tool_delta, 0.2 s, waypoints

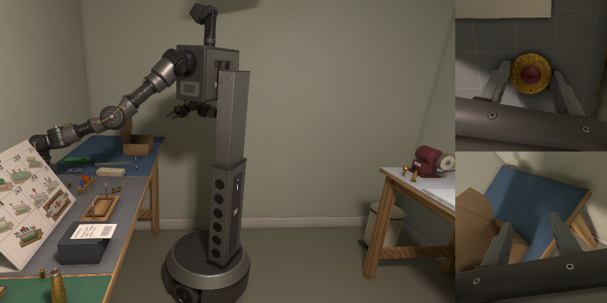R -382 398 1979, -82 51 27, 49 39 78, 50. L -779 579 1104, -3 97 -24, -100 -1 10, 55. Base. Camera 596, 2 31 95, 100 -6 0

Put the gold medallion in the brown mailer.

R500500500 L500500500500501500490 B500500500
